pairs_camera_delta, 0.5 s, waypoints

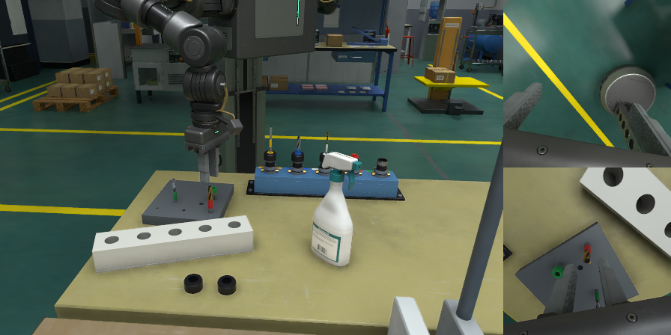R -98 16 914, 0 92 39, -45 35 -82, 28. L 648 -542 1422, 0 92 39, -79 24 -56, 110. Base. Camera 503, 0 -92 -39

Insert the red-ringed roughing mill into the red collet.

R: position x=+0 y=+64 z=+28 rotation rx=+0.0 ry=-0.2 rz=+0.5 | L: position x=+0 y=+0 z=+0 | base forward=+0 left=+0 turn_left=+0.0
